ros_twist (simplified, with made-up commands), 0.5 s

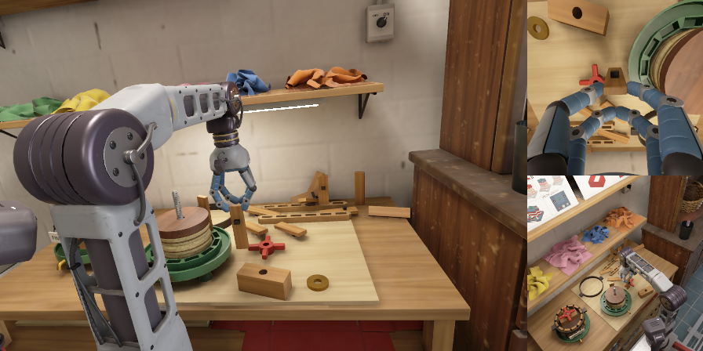R 637 -64 167, 2 -2 -100, 2 100 -2, 26, tips 19 -20 146, 18 22 147, -18 6 142, -18 -5 142. Base. Camera -54 -240 458, 94 14 -31, 11 -99 -11

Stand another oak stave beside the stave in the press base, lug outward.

twist: {linear: {x: 0.061, y: 0.040, z: 0.063}, angular: {x: -0.12, y: -0.29, z: -1.58}}
gripper: {position: 0.011}
thumb: {thumb_x: 0.000, thumb_y: 0.000, thumb_z: 0.000}
index: {index_x: 0.000, index_y: 0.000, index_z: 0.000}
middle: {middle_x: 0.000, middle_y: 0.000, middle_z: 0.000}
ring: {ring_x: 0.000, ring_y: 0.000, ring_z: 0.000}
cmd_vel: {linear: {x: 0.000, y: 0.000}, angular: {z: 0.000}}
